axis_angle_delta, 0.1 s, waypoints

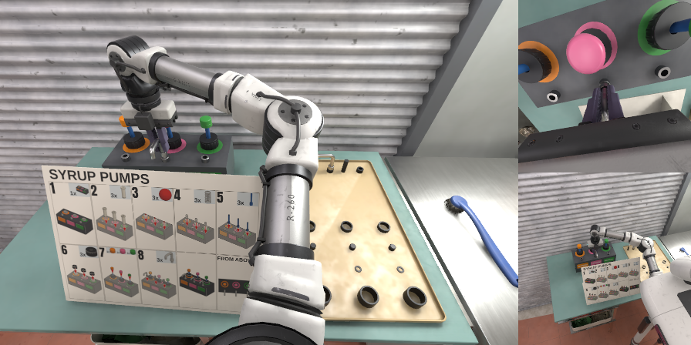R 754 270 178, -2 0 -100, -1 -100 0, 11. Base. Camera 252 2 567, 72 1 -69, 2 -100 0

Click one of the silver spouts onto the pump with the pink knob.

position: 0.0 0.0 -1.6; gripper: 0.0
base: 0.0 -0.1 0.0
